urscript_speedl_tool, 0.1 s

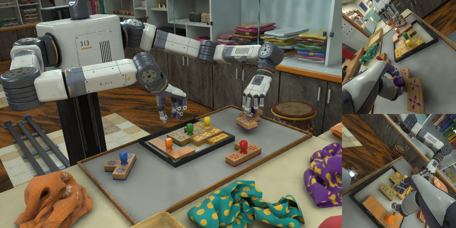R -33 424 981, 0 100 1, 65 -1 76, 33, tips 15 23 124, 24 71 125, 6 71 125, -10 40 66, -22 40 59. L 262 480 1112, 0 100 0, 67 0 74, 14, tips 15 -30 124, 23 -58 125, 7 -60 125, -10 -40 61, -21 -39 55. Base. Camera 546, -3 39 92, 100 7 0

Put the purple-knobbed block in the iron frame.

speedl(in_tool([0.005, -0.208, -0.007, 0.01, -0.05, 1.66]), a=5) # right
rq_move(168) # right
set_thumb([0.000, 0.000, 0.000]) # right
set_index([0.000, 0.000, 0.000]) # right
set_middle([0.000, 0.000, 0.000]) # right
set_ring([0.000, 0.000, 0.000]) # right
set_little([0.000, 0.000, 0.000]) # right
speedl(in_tool([-0.004, 0.008, -0.015, 0.00, 0.00, 0.00]), a=5) # left
rq_move(255) # left
set_thumb([0.007, -0.019, 0.001]) # left
set_index([0.000, 0.000, 0.000]) # left
set_middle([0.000, 0.000, 0.000]) # left
set_ring([0.000, -0.010, -0.009]) # left
set_little([0.000, 0.000, 0.000]) # left
set_base([0.000, 0.000, 0.00])
